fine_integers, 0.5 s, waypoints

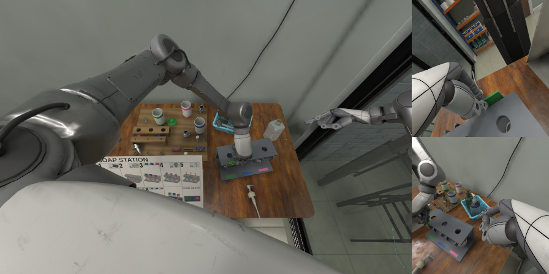R 618 -263 300, -47 33 -82, 68 73 -10, 0, tips 27 85 103, 30 114 134, 5 43 70, -11 40 63. L 453 8 153, -5 -2 -100, 84 55 -5, 0, tips 18 -44 134, 18 -58 135, 7 -48 68, -11 -47 60. Base. Head 22 58. Camera 121 23 846, 49 20 -85, 37 -93 0
61846,-26335,29978,-9622,-23486,-1749,0,2712,8524,10274,3031,11434,13408,529,4333,7035,-1080,4034,6299,45251,819,15294,-14768,-27329,575,0,1751,-4396,13352,1778,-5751,13485,681,-4825,6824,-1073,-4708,6017,0,0,0,3816,10137

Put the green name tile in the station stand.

61846,-26324,29989,-9625,-23487,-1741,0,2736,8558,10206,3081,11819,13175,563,4324,7002,-1081,4014,6375,45220,738,14244,-14759,-27273,492,0,2051,-7995,11354,2577,-2157,11282,678,-4819,6801,-1072,-4715,6019,-1,-1,0,3811,10136
